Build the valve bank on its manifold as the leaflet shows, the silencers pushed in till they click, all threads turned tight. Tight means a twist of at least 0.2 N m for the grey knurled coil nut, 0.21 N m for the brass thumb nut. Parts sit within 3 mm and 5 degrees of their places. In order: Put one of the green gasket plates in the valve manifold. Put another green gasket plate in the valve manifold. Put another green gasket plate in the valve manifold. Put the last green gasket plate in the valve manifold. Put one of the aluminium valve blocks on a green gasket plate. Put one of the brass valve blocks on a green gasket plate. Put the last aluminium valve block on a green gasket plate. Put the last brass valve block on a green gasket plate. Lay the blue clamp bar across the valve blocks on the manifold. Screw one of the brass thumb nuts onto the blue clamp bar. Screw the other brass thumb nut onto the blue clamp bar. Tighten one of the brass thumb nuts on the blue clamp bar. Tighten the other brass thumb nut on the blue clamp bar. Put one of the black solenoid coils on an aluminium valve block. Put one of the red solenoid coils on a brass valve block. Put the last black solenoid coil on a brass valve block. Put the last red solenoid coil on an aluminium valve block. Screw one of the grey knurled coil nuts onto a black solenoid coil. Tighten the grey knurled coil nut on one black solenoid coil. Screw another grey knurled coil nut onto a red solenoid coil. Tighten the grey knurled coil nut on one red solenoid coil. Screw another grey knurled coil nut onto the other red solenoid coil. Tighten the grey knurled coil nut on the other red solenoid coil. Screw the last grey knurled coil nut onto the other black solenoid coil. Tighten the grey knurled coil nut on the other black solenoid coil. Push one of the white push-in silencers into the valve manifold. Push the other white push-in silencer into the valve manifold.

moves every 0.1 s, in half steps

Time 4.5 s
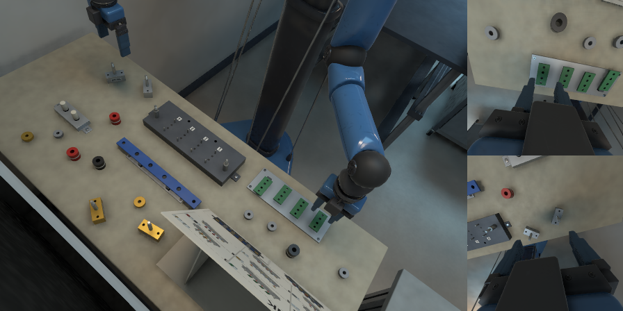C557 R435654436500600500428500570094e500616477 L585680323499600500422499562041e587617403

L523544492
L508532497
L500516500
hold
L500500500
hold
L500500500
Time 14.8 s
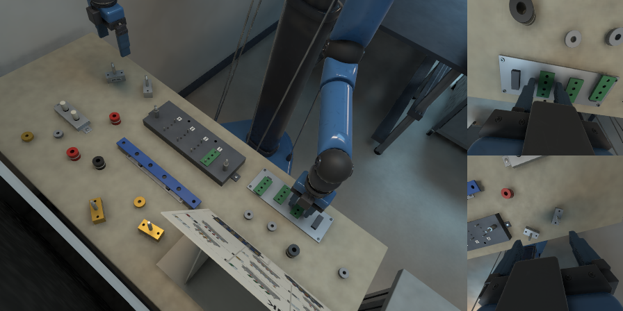C557 R435654436500600500428500570094e500616477 L573692332500600500422500563041e588617409

L500502500
L500500500500500500476
hold
hold
hold
hold
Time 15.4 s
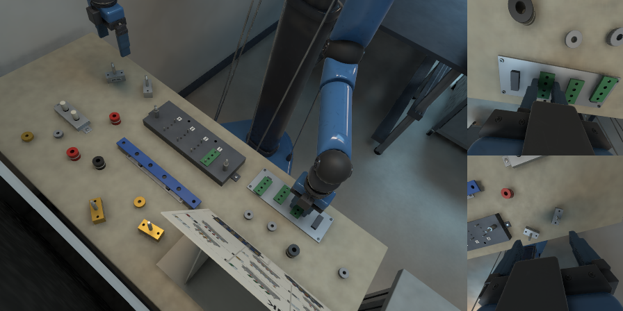C557 R435654436500600500428500570094e500616477 L573692332500600500422500563030e588617408

L500500500
hold
hold
L500478500
L498454502
L481434512
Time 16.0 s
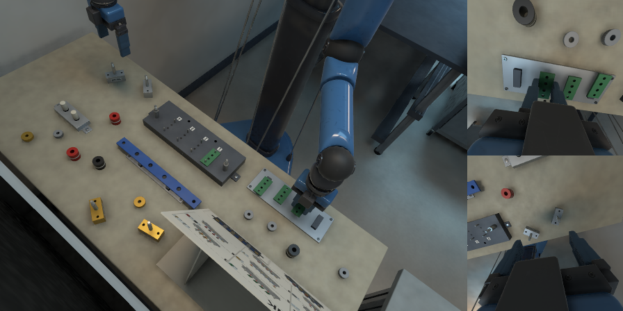C557 R435654436500600500428500570094e500616477 L573687332500600500422500563027e588617409

L460428525
L438448539
L421476549
L411490552
L411492552
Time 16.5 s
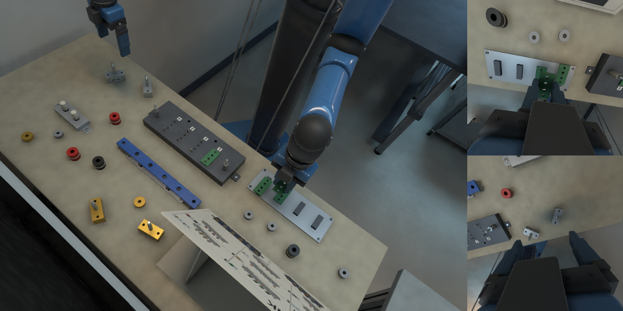C557 R435654436500600500428500570094e500616477 L558676341501600500422501563027e590617414

L411492554
L411492554
L411492554
L411494554
L411494554
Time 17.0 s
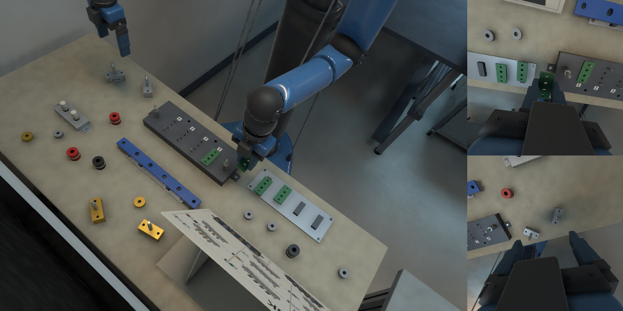C557 R435654436500600500428500570094e501616477 L533673355501600500422501563027e590617410

L409492554
L409492554
L411494552
L417504551
L426516546
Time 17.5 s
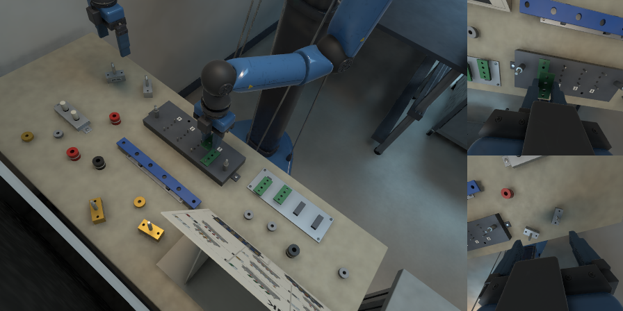C557 R435654436500600500428500570094e500616477 L509672369501600500422501563027e579617404

L447534531
L468548517
L487546509
L496532502
L500516500
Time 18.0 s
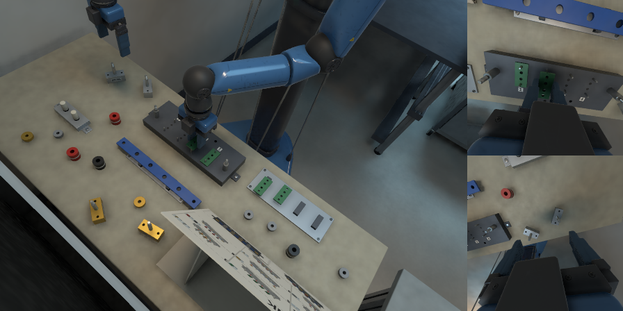C557 R435654436500600500428500570094e500616477 L499682376500600500422500563027e573616403

hold
hold
hold
hold
L502508500
L502516500
